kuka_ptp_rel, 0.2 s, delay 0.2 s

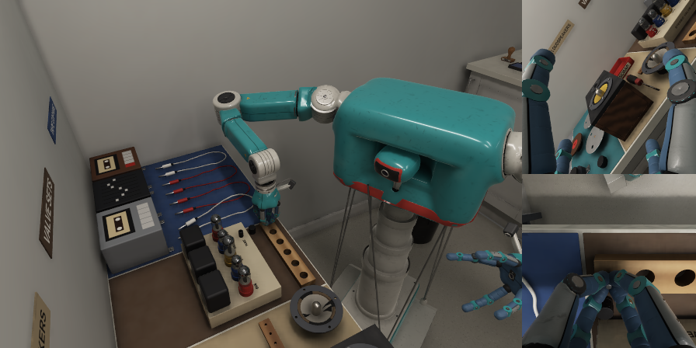R joints 59 75 -64 130 81 -82 48, 349 -287 34, 0 1 -100, 94 34 0, 4, tips 0 -8 124, 7 0 125, 0 10 124, -10 0 124. L joints -11 39 16 143 -98 43 -120, 376 256 197, 72 -69 -7, -69 -71 -11, 126, tips 0 73 123, 73 0 123, 0 -73 123, -73 0 123. Torso joints 381. Base. Camera 942 219 783, -61 -53 -59, -63 77 -5

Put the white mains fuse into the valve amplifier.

R: PTP_REL {A1 3.00, A2 1.29, A3 2.44, A4 0.00, A5 3.89, A6 -2.20, A7 -0.46}
R: GRIP(0.1)
R: SET_thumb({thumb_x 0.0, thumb_y 6.1, thumb_z -4.5})
R: SET_index({index_x -9.5, index_y 0.0, index_z -6.9})
R: SET_middle({middle_x 0.0, middle_y -8.7, middle_z -6.6})
R: SET_ring({ring_x 8.4, ring_y 0.0, ring_z -7.4})
